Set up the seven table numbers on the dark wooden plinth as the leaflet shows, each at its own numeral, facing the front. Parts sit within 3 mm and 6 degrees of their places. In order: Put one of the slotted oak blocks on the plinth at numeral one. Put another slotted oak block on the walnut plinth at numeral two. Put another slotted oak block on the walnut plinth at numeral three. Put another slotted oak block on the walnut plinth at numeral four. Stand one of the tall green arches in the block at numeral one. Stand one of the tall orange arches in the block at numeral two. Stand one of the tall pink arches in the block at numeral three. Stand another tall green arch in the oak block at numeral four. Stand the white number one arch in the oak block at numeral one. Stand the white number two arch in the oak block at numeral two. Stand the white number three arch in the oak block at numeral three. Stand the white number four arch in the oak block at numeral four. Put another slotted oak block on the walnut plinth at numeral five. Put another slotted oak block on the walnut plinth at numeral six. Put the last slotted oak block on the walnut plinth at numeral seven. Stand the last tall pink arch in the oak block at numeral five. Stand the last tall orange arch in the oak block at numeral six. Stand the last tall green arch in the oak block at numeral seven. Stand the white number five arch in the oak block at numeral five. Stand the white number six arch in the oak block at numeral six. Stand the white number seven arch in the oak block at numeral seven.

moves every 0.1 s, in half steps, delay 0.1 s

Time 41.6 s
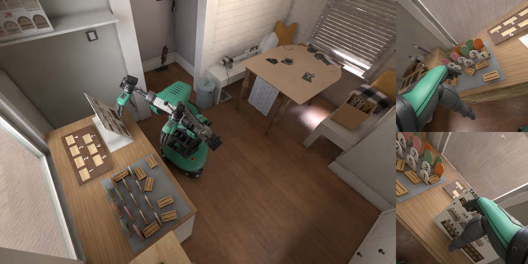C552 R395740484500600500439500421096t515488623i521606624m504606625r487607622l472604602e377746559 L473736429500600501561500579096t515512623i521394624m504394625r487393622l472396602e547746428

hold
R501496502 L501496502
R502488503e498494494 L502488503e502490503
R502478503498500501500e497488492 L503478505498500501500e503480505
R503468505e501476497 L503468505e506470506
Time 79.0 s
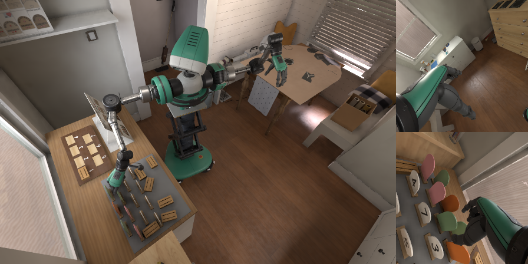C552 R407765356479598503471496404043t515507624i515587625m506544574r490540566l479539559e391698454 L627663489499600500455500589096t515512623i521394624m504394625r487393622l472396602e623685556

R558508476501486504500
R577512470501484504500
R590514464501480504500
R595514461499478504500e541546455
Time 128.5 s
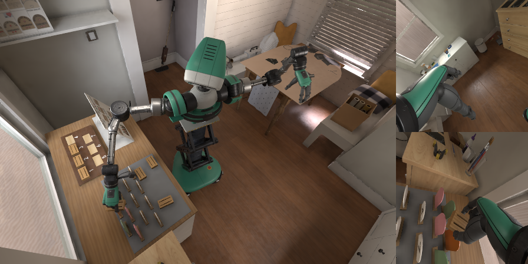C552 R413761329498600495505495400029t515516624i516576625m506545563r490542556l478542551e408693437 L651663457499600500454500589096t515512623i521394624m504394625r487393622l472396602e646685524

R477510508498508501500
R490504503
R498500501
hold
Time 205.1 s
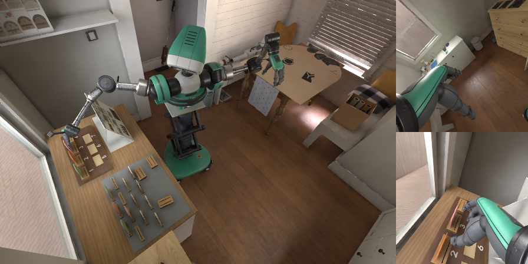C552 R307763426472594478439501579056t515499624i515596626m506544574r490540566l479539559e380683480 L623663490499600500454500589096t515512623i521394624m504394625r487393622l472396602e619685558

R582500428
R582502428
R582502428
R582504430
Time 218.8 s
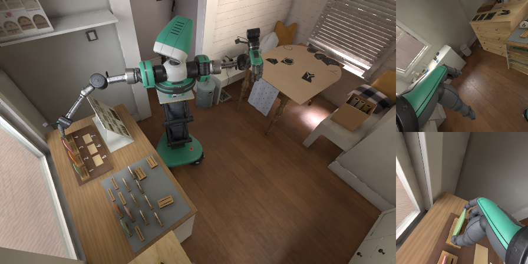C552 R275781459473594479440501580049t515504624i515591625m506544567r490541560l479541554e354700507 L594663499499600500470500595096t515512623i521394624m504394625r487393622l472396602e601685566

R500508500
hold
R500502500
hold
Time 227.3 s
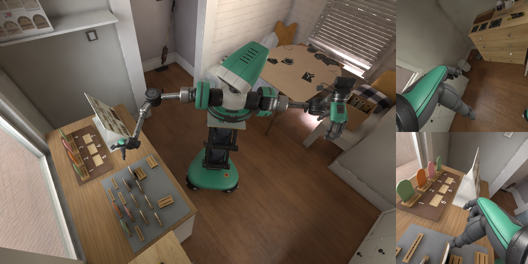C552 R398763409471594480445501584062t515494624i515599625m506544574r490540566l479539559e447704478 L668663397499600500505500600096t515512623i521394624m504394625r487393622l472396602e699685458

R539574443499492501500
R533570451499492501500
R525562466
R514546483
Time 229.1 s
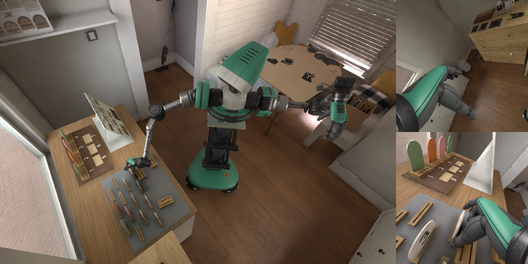C552 R409793395473594478440501580062t515494624i515599625m506544574r490540566l479539559e453720463 L668663397499600500505500600096t515512623i521394624m504394625r487393622l472396602e699685458

hold
hold
Rt500502500i500497500
Rt500508500i500491500
Rt500505501i500496501
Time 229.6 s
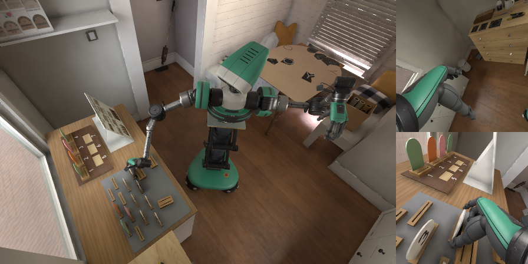C552 R409795396472594478439501580061t515495625i515598625m506544574r490540566l479539559e453721463 L668663397499600500505500600096t515512623i521394624m504394625r487393622l472396602e699685458

Rt500505501i500495501m500500498r500500499l500500499
Rt500500499i500498500m500500501r500500501l500499500
Rt500501499i500499499m500500501
Ri500499499m500500501r500500501l500500501
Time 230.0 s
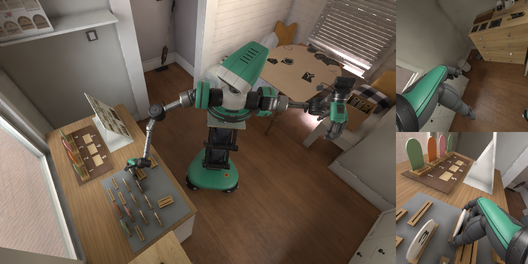C552 R409795395472594478439501580051t515501625i515591626m506544574r490540566l479539559e453721463 L668663397499600500505500600096t515512623i521394624m504394625r487393622l472396602e699685458

Rt500504500i500497500
Rm500500499r500500499l500501500
Rt500507501i500494501m500500497r500500497l501500498
Rl501500497
Rm500500497r500500497
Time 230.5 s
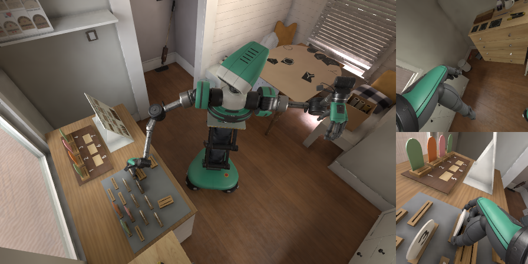C552 R409794395472594478439501580049t515503625i515590626m506544573r490540565l479539559e453721463 L668663397499600500505500600096t515512623i521394624m504394625r487393622l472396602e699685458

Rm500500497r500500497l500500497
Ri501494500m500500497r500500497
Rm500500497l500501498
R500498500
R500486500m500500498r500501498l500501499
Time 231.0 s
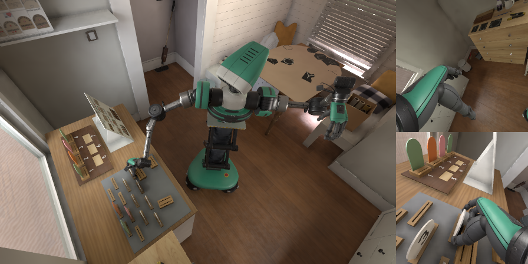C552 R409794395472594478439501580049t515503625i515590626m506544569r490540561l479539555e453721463 L668663397499600500505500600096t515512623i521394624m504394625r487393622l472396602e699685458

R500470500
R493458504e490476510
R483452514500502503500e487470516
R461456532501506504500
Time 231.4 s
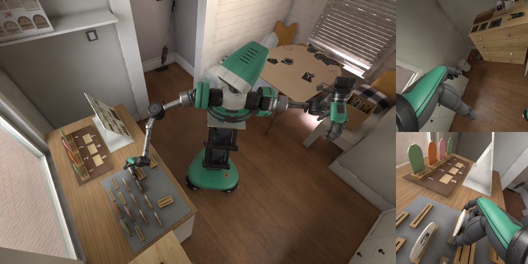C552 R408789396472594478439501580049t515502625i515590626m506544567r490541559l478540554e452718465 L668663397499600500505500600096t515512623i521394624m504394625r487393622l472396602e699685458

R443464545503510506500
R440470547503510506500
R450476540503508506500
R462482530501506504500
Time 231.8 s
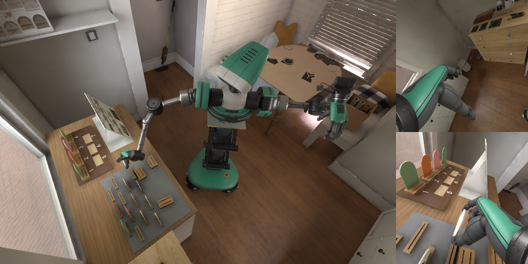C552 R397781404468593482444497583049t515502625i515590626m506544567r490541559l478540554e449713470 L668663397499600500505500600096t515512623i521394624m504394625r487393622l472396602e699685458

R475488520500504503500
R487494510500502503500t501506500r500501499l501500499
hold
hold
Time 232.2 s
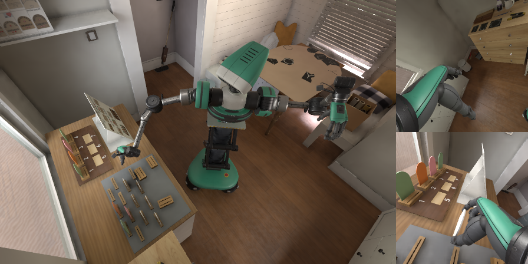C552 R391778409465592483447495585049t515502625i515590626m506544567r490541559l478540554e448711472 L668663397499600500505500600096t515512623i521394624m504394625r487393622l472396602e699685458

hold
hold
B499496502
B498488505
R499502501 B497480508
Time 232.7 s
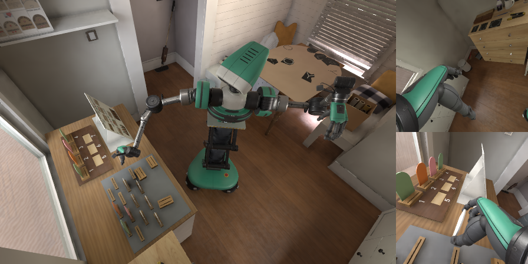C552 R391778409464592483447495585049t515503625i515590626m506544567r490541559l479540553e448711472 L668663397499600500505500600096t515512623i521394624m504394625r487393622l472396602e698685459

B496473512
B494466515
B493461517
B493457518
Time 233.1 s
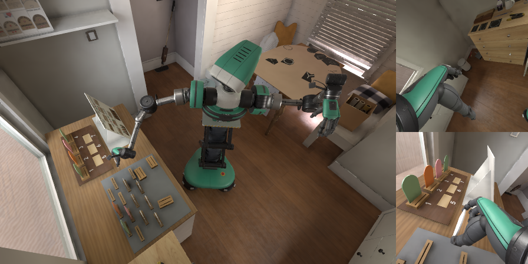C552 R383778405465592482444495583049t515503625i515590626m506544567r490541558l479540553e437711470 L660663403499600500502500600096t515512623i521394624m504394625r487393622l472396602e688685465

B493454520
B493452521
B493453520
B493455519
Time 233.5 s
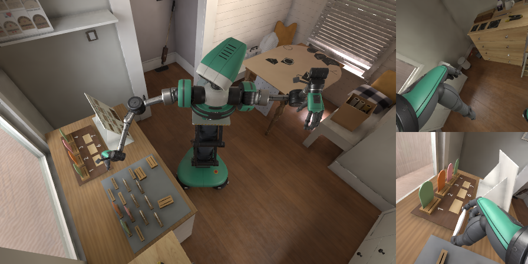C552 R368778398466592480439495579049t515503625i515590626m506544567r490541558l479540553e419711465 L645663412499600500496500600096t515512623i521394624m504394625r487393622l472396602e669685476

B493459518
B494463516
B495469513
B496477510
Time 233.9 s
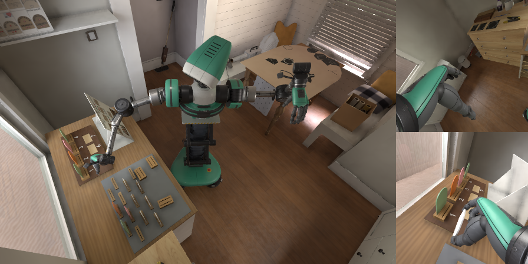C552 R355778390468592478435495576049t515503625i515590626m506544567r490541558l479540553e402711461 L630662420499600500490500600096t515512623i521394624m504394625r487393622l472396602e652685485

B497485507
B499493503
hold
hold
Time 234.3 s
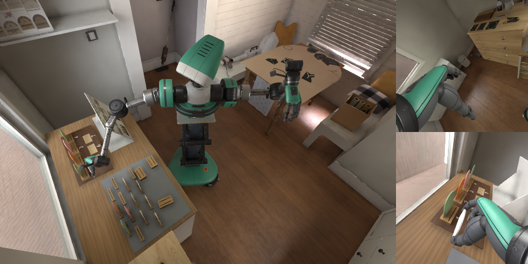C552 R350779387468592477433495574049t515503625i515590626m506544567r490541558l479540553e396711458 L624662423500600500488500599096t515512623i521394624m504394625r487393622l472396602e645685488

hold
hold
hold
R483500507501502502500
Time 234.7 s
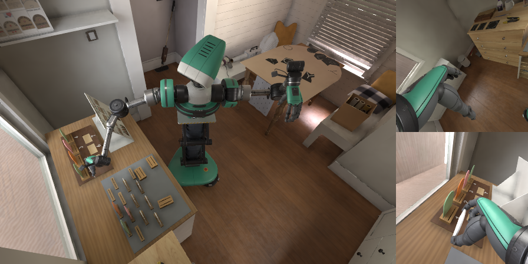C552 R351778387468592477433495574049t515503625i515590626m506544567r490541558l479540553e396711458 L625663422499600500488500599096t515512623i521394624m504394625r487393622l472396602e645685488

R467500516501504504500
R446500524499508506500
R431504530500510507500
R433514531502510506500
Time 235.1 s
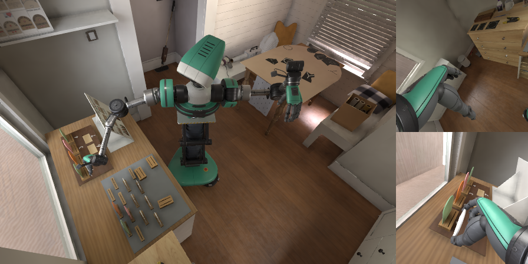C552 R343778390465591479436493577049t515503625i515590626m506544567r490541558l479540553e396711459 L625663422499600500488500599096t515512623i521394624m504394625r487393622l472396602e645685488

R446522524502508506500
R471524514
R491522504
R500514500
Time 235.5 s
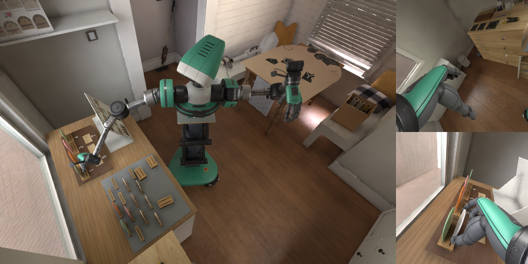C552 R332782395460590482441490580049t515503625i515590626m506544567r490541558l479540553e397714457 L625662422499600500488500599096t515512623i521394624m504394625r487393622l472396602e645685488

R503506500
hold
hold
hold
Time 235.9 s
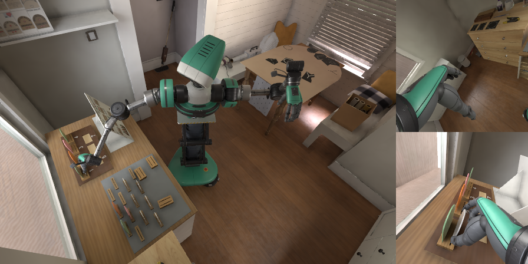C552 R332785395460590482441490580049t515503625i515590626m506544567r490541558l479540553e397715457 L625663422499600500488500599096t515512623i521394624m504394625r487393622l472396602e645685488

hold
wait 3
R498502501
R498504501502500499500
R500506500
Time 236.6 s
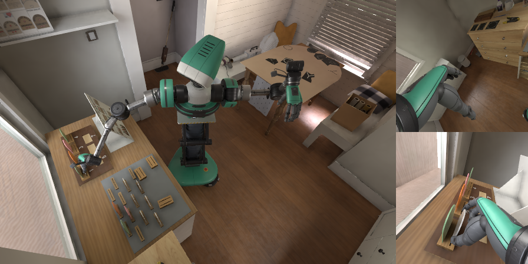C552 R331785396460590482441490580049t515503625i515590626m506544567r490541558l479540553e397715457 L625663422499600500488500599096t515512623i521394624m504394625r487393622l472396602e645685488

R502506499
R502508499
R500508500
R502506499
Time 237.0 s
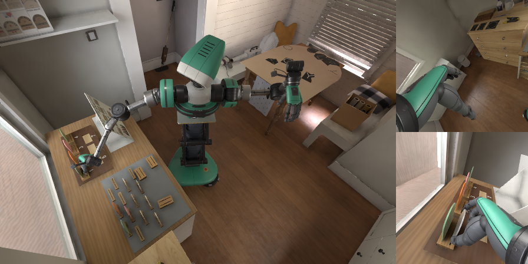C552 R332787395461590482441490580049t515503625i515590626m506544567r490541558l479540553e398716456 L625663422499600500488500599096t515512623i521394624m504394625r487393622l472396602e645685488

R502504496
R503502493
R504500492
R505500494
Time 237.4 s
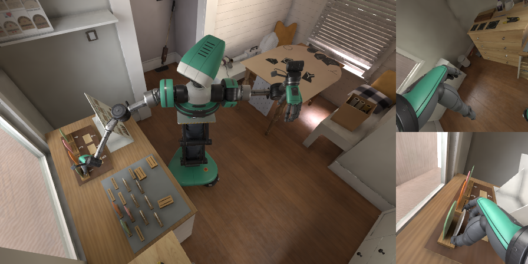C552 R332787394461590482441490580049t515503625i515590626m506544567r490541558l479540553e399717455 L625663422499600500488500599096t515512623i521394624m504394625r487393622l472396602e645685488

R504500492
R503500493498500497500
R501500494497500492500
R496502501497500490500
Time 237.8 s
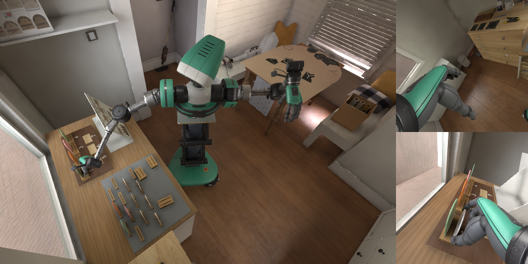C552 R333788393462591482441491580049t515503625i515590626m506544567r490541558l479540553e399718454 L625663422499600500488500599096t515512623i521394624m504394625r487393622l472396602e645685488

R494502502498500487500
R492502503497500485500
R491504501496500488500
R494502502498500494500
